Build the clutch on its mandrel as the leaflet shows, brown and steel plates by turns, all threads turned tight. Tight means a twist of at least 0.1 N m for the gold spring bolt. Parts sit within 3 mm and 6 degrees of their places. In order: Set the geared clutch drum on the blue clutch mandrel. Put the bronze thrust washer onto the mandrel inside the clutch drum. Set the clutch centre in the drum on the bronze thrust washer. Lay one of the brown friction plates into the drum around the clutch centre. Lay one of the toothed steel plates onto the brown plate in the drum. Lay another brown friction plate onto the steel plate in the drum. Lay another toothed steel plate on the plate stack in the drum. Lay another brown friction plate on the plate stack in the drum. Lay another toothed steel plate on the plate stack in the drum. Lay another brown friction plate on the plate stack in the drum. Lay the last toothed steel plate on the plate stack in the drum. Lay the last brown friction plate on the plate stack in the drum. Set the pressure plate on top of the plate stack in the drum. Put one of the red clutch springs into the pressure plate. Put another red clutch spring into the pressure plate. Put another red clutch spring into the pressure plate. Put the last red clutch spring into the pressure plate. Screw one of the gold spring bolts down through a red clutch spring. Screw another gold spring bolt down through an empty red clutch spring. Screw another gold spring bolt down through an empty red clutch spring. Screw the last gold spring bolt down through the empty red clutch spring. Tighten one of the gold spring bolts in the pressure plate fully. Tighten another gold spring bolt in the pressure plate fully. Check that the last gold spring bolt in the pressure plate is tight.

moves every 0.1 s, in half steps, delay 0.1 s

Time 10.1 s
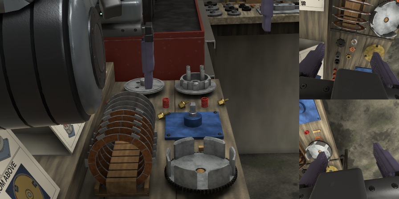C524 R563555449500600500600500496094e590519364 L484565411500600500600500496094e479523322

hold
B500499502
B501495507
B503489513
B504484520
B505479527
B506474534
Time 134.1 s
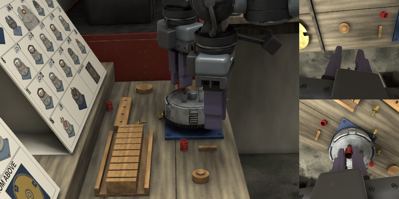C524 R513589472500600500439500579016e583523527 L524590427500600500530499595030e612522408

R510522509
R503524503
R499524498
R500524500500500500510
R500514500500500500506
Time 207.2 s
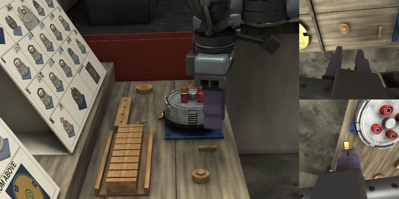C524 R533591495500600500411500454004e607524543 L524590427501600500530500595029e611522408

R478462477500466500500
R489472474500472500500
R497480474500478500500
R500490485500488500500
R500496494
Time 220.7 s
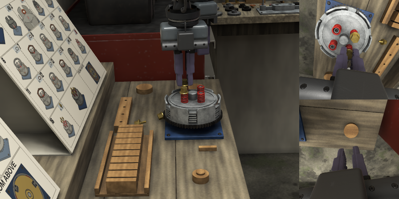C524 R529590527500600500478500598017e618522538 L515593482500600500400500496012e582523430

L500502500500604500500
L500502500500606500500
L500502500500606500500
L500502500500606500500
L500502500500606500500
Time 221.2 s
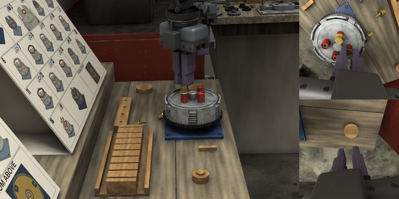C524 R529590527500600500478500598017e618522538 L515593482500600500437500578012e582523424

L500502500500606500500
L500502500500606500500
L500502500500606500500
L500502500500606500500
L500502500500606500500
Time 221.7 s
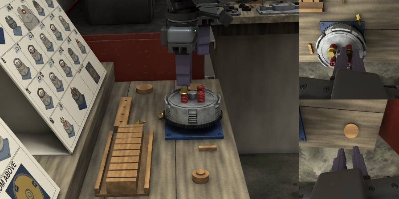C524 R529590527500600500478500598017e618522538 L515593482500600500532500595012e580524421

L500502500500606500500
L500502500500606500500
L500502500500606500500e464494494
L500502500500604500500
L498502499500604500500
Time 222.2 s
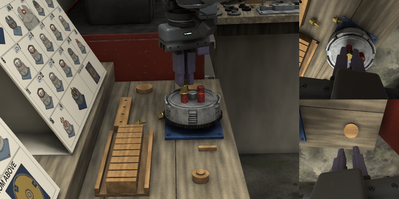C524 R529590527500600500478500598017e618522538 L515593482500600500597500523012e573523420

L500502500500606500500
L498502499499604502500
L498500499501604502500
L498500499500604500500
L498502499500604500500
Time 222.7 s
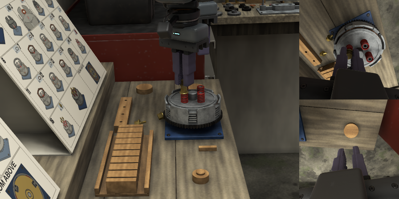C524 R529590527500600500478500598017e618522538 L515593482500600500578500438012e561519418

L498502499500606500500
L498500499499606502500
L500500500501606502500
L498500499502598501500
L498502499500560500500
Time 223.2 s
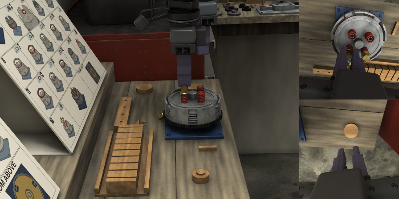C524 R529590527500600500478500598017e618522538 L515593482500600500479500402012e546512414

hold
hold
hold
L500502500499498502510
L500502500499498502509
